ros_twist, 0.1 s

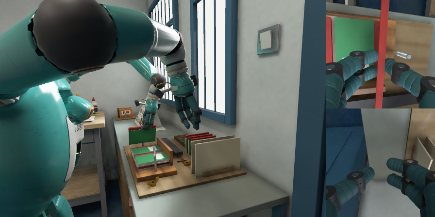R 496 -243 266, 27 0 -96, -6 100 -2, 15, tips 0 -17 145, 12 16 146, -12 16 146. L 411 148 174, -27 26 -93, -6 96 28, 2, tips 0 11 145, 12 -9 146, -12 -9 146. Base. Camera 285 -734 392, 24 96 -15, 97 -25 -4

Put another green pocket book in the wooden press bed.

right_twist: {linear: {x: 0.000, y: 0.000, z: 0.000}, angular: {x: 0.00, y: 0.00, z: 0.00}}
right_gripper: {position: 0.016}
right_thumb: {thumb_x: 0.000, thumb_y: 0.000, thumb_z: 0.000}
right_index: {index_x: 0.000, index_y: 0.000, index_z: 0.000}
right_middle: {middle_x: 0.000, middle_y: 0.000, middle_z: 0.000}
left_twist: {linear: {x: 0.023, y: 0.007, z: -0.050}, angular: {x: -0.04, y: 0.00, z: 0.05}}
left_gripper: {position: 0.000}
left_thumb: {thumb_x: 0.000, thumb_y: 0.000, thumb_z: 0.000}
left_index: {index_x: 0.000, index_y: 0.000, index_z: 0.000}
left_middle: {middle_x: 0.000, middle_y: 0.000, middle_z: 0.000}
cmd_vel: {linear: {x: 0.000, y: 0.000}, angular: {z: 0.00}}
